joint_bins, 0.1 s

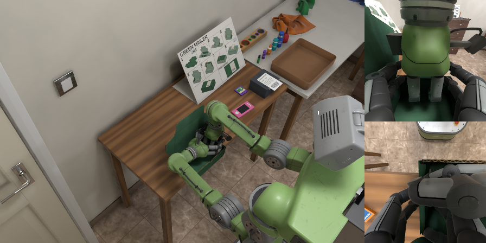R joints -11 -3 62 54 59 -148 -24, 524 -119 812, 0 -1 -100, -6 100 -1, 3, tips 18 -7 148, 18 11 144, -18 10 144, -18 -9 147. L joints -9 -9 75 19 103 -95 27, 522 -112 871, 1 -96 -28, -100 -2 1, 82, tips 18 49 146, 18 -49 147, -18 -53 147, -18 45 148. Torso joints 619. Base. Camera -10 659 2182, 42 -45 -79, -72 -69 0

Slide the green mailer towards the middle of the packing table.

128 128 128 128 128 128 128 1 128 128 128 128 128 128 128 128 128 128 128 128 136 124 132 129 132 117 132 165 128 128 128 128 128 128 128 128 128 128 129 128 128 128 128 128
